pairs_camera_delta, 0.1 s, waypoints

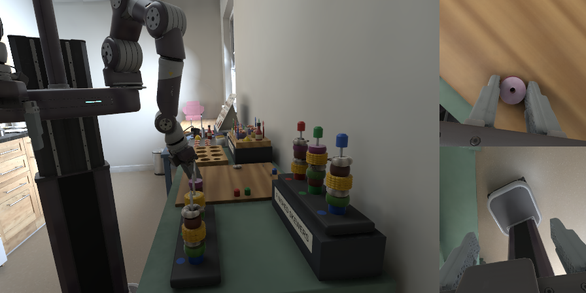R -419 0 463, 4 97 23, -94 12 -32, 94. L -89 104 828, 34 82 46, 62 17 -77, 34. Base. Camera 317, -4 -97 -23

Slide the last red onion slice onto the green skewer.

R: position x=-1 y=+0 z=-1 rotation rx=+0.0 ry=-0.2 rz=-0.2 | L: position x=-18 y=-36 z=-49 rotation rx=-0.4 ry=+0.0 rz=+0.2 grip=-4 | base forward=+0 left=+0 turn_left=+0.0
